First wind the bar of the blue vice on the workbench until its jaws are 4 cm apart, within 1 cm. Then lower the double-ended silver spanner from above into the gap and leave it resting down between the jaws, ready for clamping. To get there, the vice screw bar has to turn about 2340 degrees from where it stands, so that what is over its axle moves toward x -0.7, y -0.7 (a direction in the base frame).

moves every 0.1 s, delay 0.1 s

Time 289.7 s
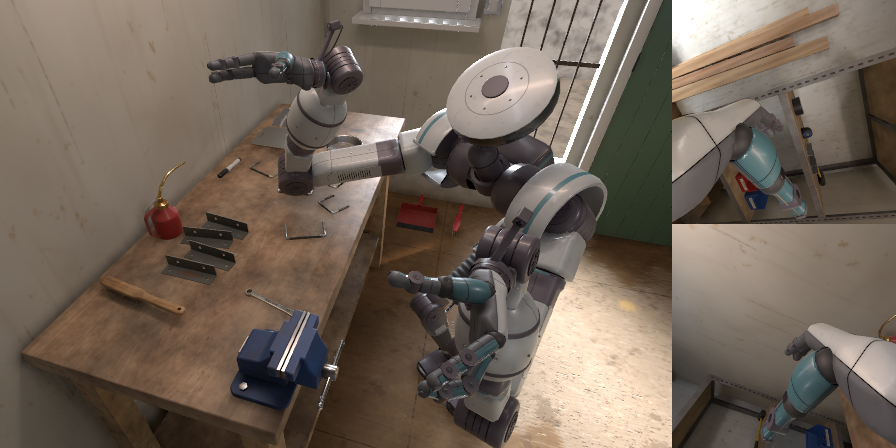C539 R458564458460484410408508540119t521486652i530630654m506630655e470672537 L527605333405483475479475595119t521513652i530370654m506370654e586722364

hold
R501497500e502503487 L500497500e489499510
R502490501e506506465 L501490501e471495526
R502482500e511503450 L501482501e460487539
R501476500e514496447 L501476501e458478542
R501471500e515489447 L500472501e459471540
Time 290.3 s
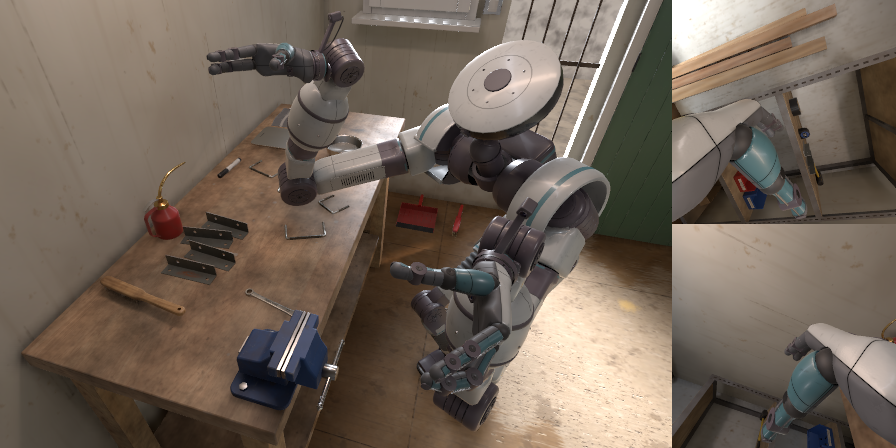C539 R459558458460484410408507539119t521486652i530630654m506630655e472673525 L528599333405482475480475595119t521513652i530370654m506370654e576719373

R500472500e515486453 L500472500e465469534
R499475499e515485462 L499475499e473471530
R499478499e515485467 L499477499e477472529
R500479499e516486467 L500478500e479472529
R500479499e518485464 L500479501e478471531
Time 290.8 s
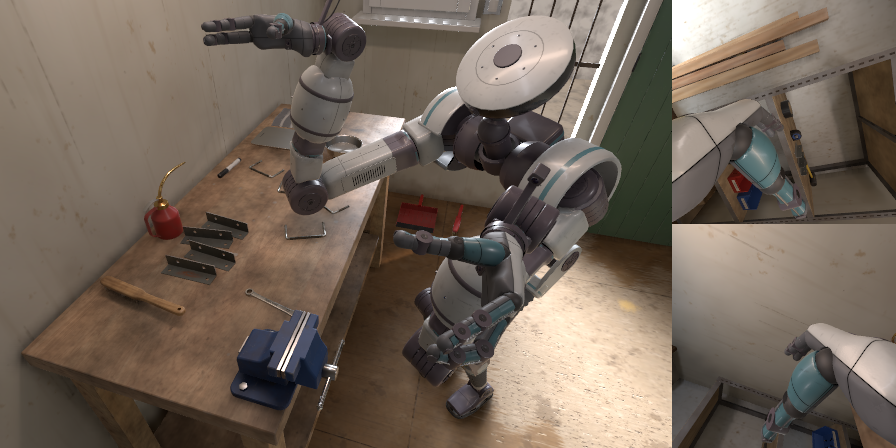C539 R459544458460484410408507539119t521486652i530630654m506630655e480665503 L528585333405482475480475595119t521514652i530370654m506370654e559703390

R499483498e521488464 L499484500e480473534
R497491498e523494464 L498491499e482479535
R497499499e518500472 L498498499e486488527
Re509502485 Le492496513
hold
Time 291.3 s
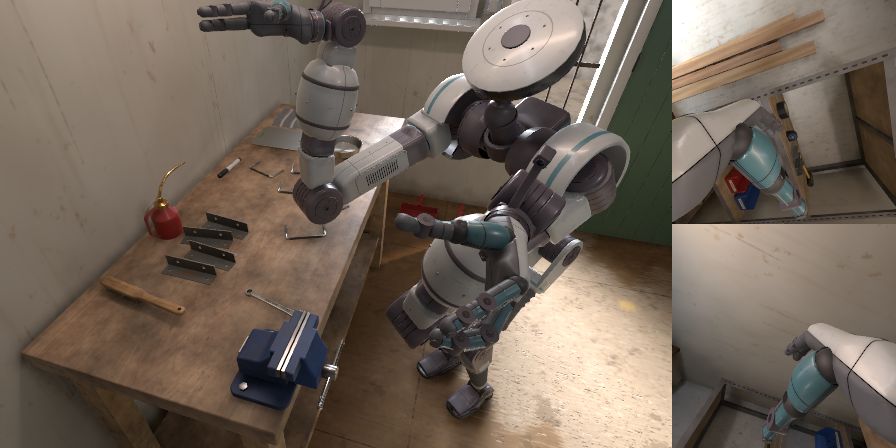C539 R458539458460484410408508539119t521486652i530630654m506630655e490660486 L527580333405483475480475595119t521514652i530370654m506370654e550691406

L500499500500500500500
hold
Rm500499500
Ri498500500m500485501 L500499500
Ri495500500m500447484
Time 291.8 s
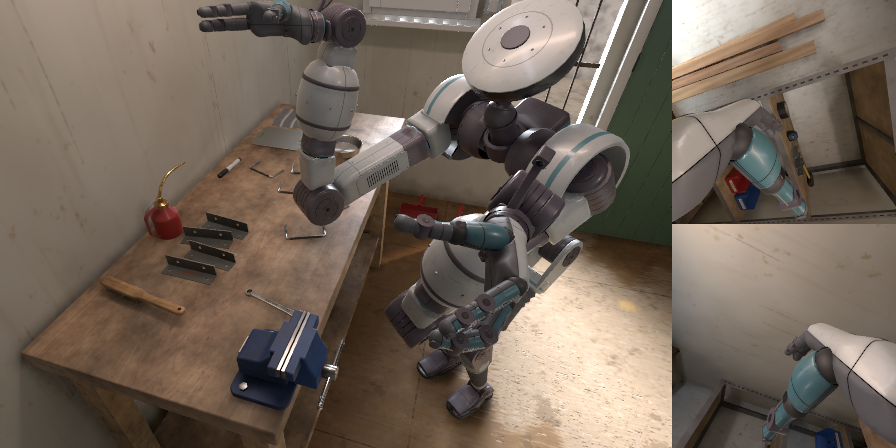C539 R458539458460483410409508540119t521486652i530630654m506630655e490661484 L527580333405483475480475595119t521514652i530370654m506370654e549691407

Ri493500499m502429455
Ri494500499m503444445
Rm502475458
Rm501494482
Rm500498492
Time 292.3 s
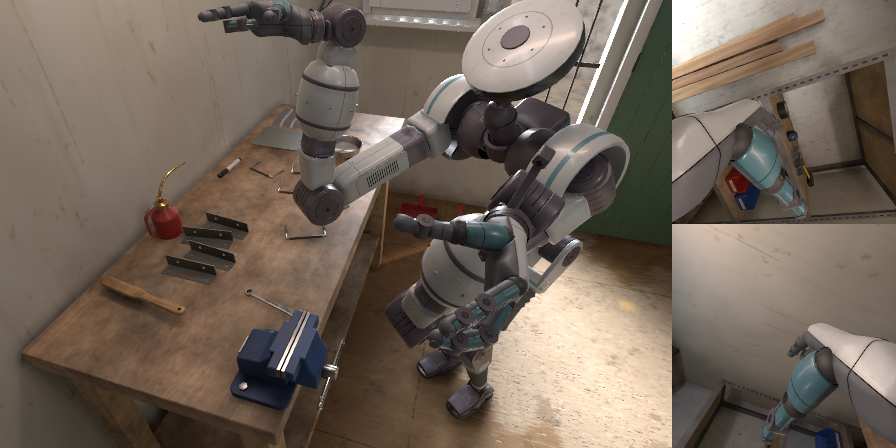C539 R458539458460483410409508540085t521486652i522629653m508555600e490660484 L527580333405483475479475595119t521514652i530370654m506370654e549691407

Rm500500494
hold
Lt513492503i501494498m500498500
Lt553461499i502482492m500487498
Lt574423480i505464478m500462489
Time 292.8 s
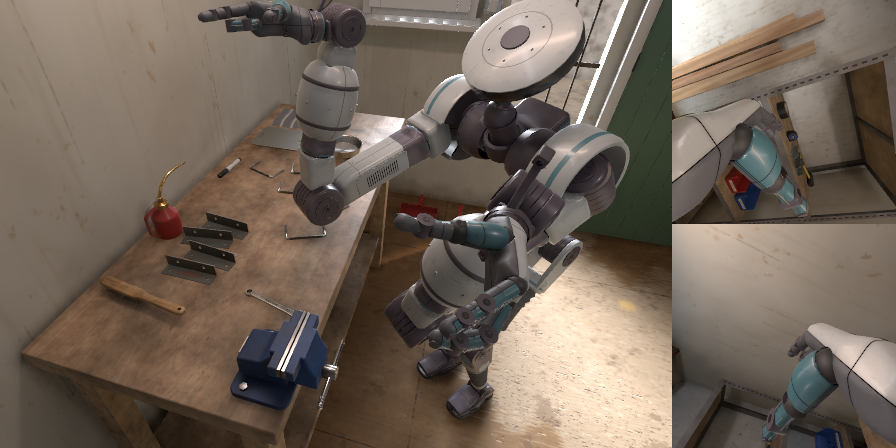C539 R458539458460483410409508540085t521486652i522629653m508554593e490660484 L527580333405483475480475595119t528510653i530368653m506369655e549691407

Lt558395454i507459469m500449477
Lt505393441i506468473m501463480
Lt477427456i503484484m501482486
Lt481469481i501496496m500490490
Lt489494499i497507507m500498498
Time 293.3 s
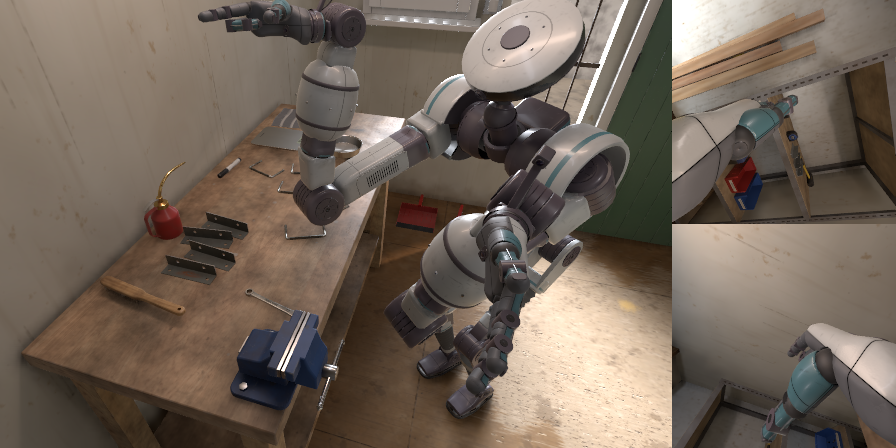C539 R458539458460483410409508540085t521486652i522629653m508554593e490660484 L527580333405483475480475595037t582378595i537326623m506317632e549691407

Lt496513510i490539527m499534520
Lt487529515i489580534m499600518
Lt474546511i492593523m502624472
Lt460555497i497574506m503592443
Lt468541492i499538497
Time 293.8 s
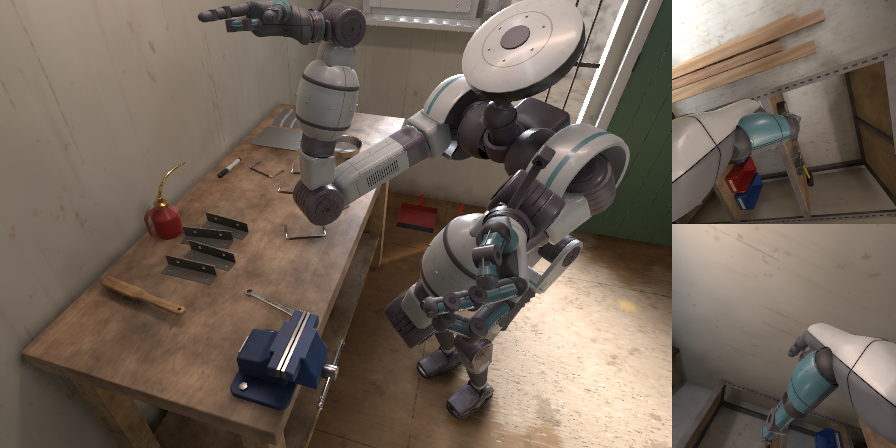C539 R458539458460483410409508540085t521486652i522629653m508554593e490660484 L527580333405483475480475595000t552419609i525421658m507440616e549691407

Lt481525492
Lt490508496i501505499m500501494
Lt496502497i501504499
Rt500501500i499495501 Lt498501498i501504499
Rt500504501i499489502 L497512502499502499500t498501498e519519492
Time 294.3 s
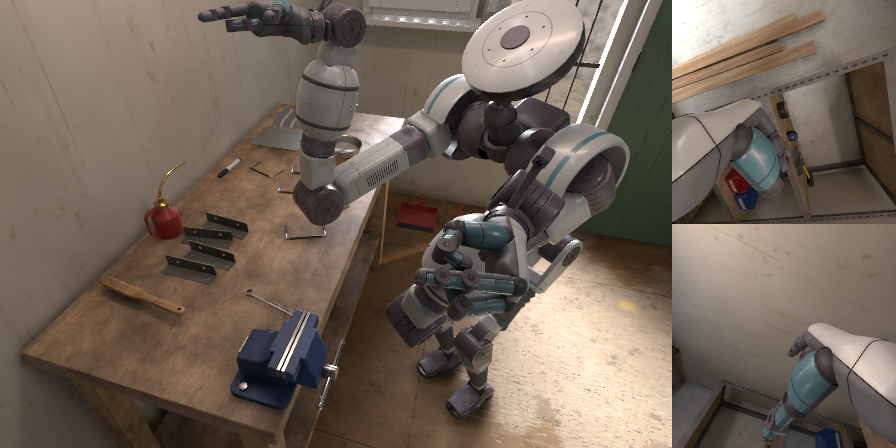C539 R458539458460483410409508540085t521486652i522628653m508554593e490660484 L527580333405483475479475595000t531444601i525435655m508445593e549691407

Rt500507501i500486502 L492529504498504498500i501505499e547543480
R501500498t500509501i500487501 L488544504496506497500i500503499e570559474
Rt500511500i500488500 L486550505496508497500i500503499e583559474
Rt500511500i500489500 L485552507495509496500i500501500e592552475
R500499502t499511500i500489494 L485552509495509496500i500501500e597543476
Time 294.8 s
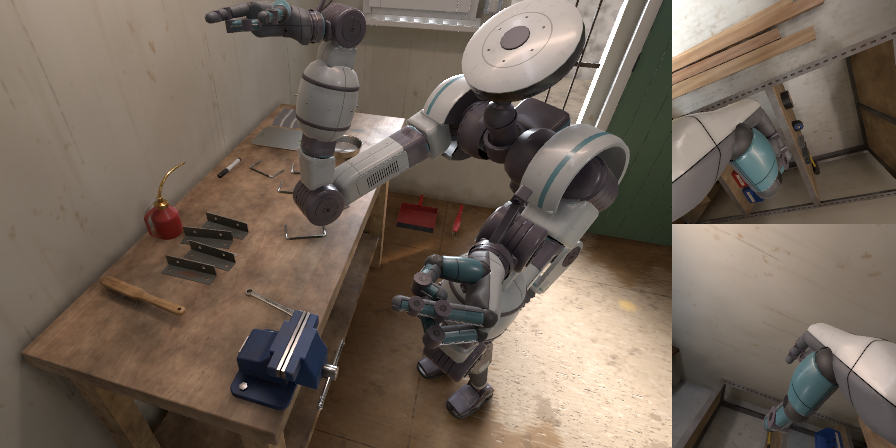C539 R458539457460483410409508540063t522498653i521610655m508554593e490661484 L522598336402486484487481597000t529445600i526440654m508446593e573711397

R500500502t499511500i501489488 L487554510495509496500e586535490
Rt500510499i502490484 L488554511496509496500e567530508
Rt501510492i503491486 L489553514496509496500e555527520
Rt502512484i502491492 L492552517495508496500e552523524
Rt503510482i502490497 L497550521495508496500e553520524
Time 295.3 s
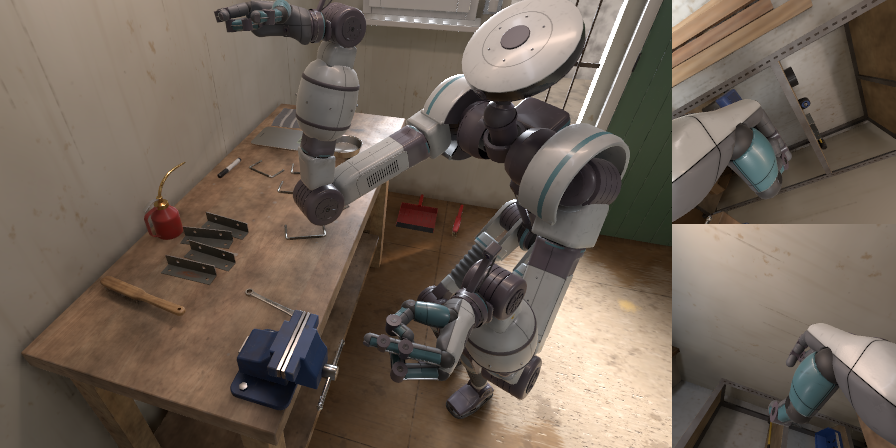C539 R458539457460483410409508540037t522515649i524592637m508554593e490660484 L515626342400492499500489599000t529445600i526440654m508446593e612729396

Rt502509487i501494499 L501548524496508497500e554517523
Rt501508494i501495500 L505545528496508497500e555513522
Rt500509498i501495500 L508543531495508496500e556509521
Rt499508499 L507543531495509496500
Rt500504500i500497500 L503545529496509496500
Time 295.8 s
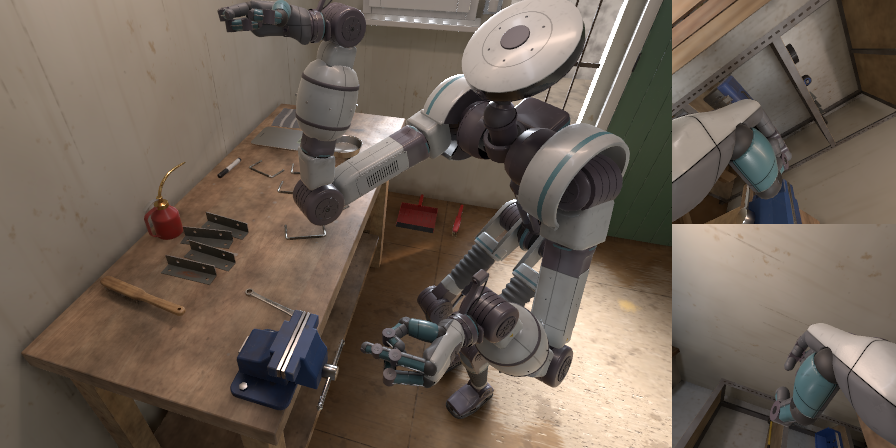C539 R458539458460483410409508540016t524531633i526581635m508554593e490660484 L517652359401500515515498599000t529445600i526440654m508446593e646737411

Rt500502500 L497544524497507497500
Rt500501500 L491542519498505498500
Rt500503500 L488536513e515501515
Rt500500499i500498499 L488528507499501499500e507502511
Rt500499500i500499500 L492517503
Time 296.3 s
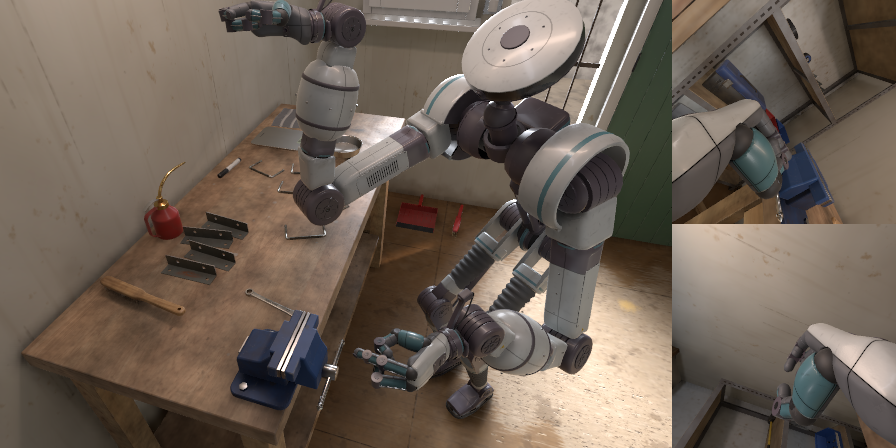C539 R458539458460483410409508540012t524535633i526580635m508554593e490660484 L514671368402503522522501598000t529445600i526440654m508446593e657738419

Rt500499500
Rt500502500i500498500m500500499
Rt501505499i501496498m501500496 L500500500
Rt500502500i500501500m500500501
Rm500500502 L493500503
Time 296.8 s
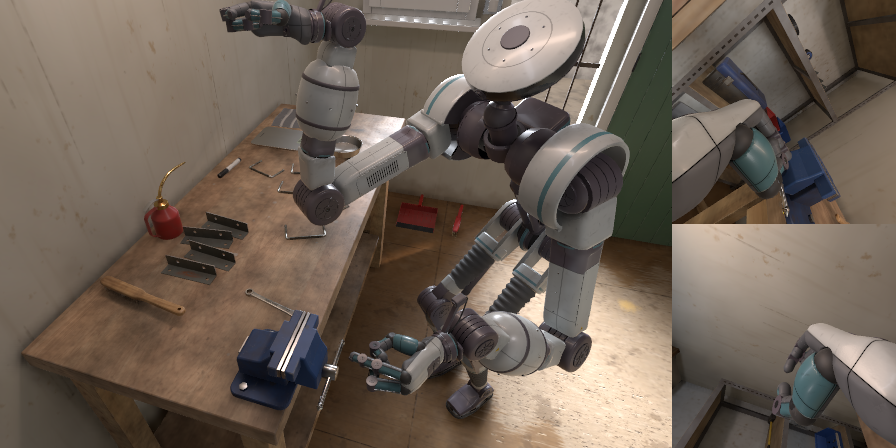C539 R458539458460483410409508540009t524537633i527577634m509554590e490660484 L513674368402504522522501598000t529445600i526440654m508446593e658738421

L484499507e485502500
L478501512e485501497
L480505516e491500497
L486509520e499500501
L492513522e507500504
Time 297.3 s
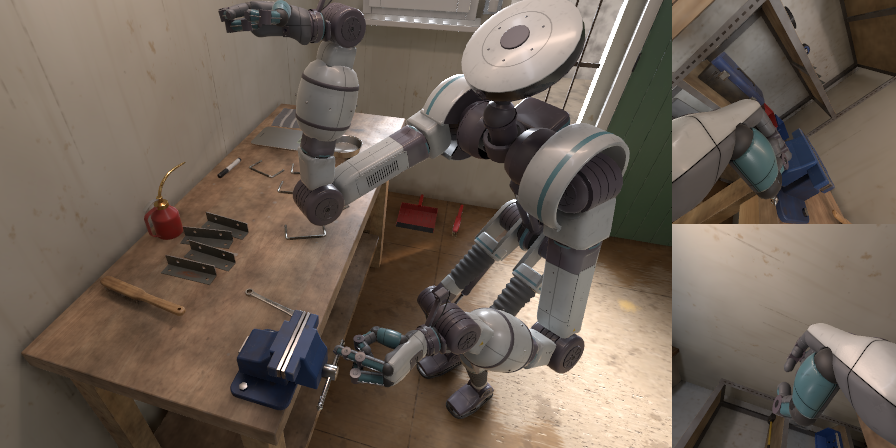C539 R458539458460483410409508540010t524536633i526580635m508554593e490660484 L505675374402504522522501598000t529445600i526440654m508446593e653739420

L498527519e519499506
L501543513e526499515
L500551497e522499512
R500500499 L495552479e511499503
L490538460e500497482
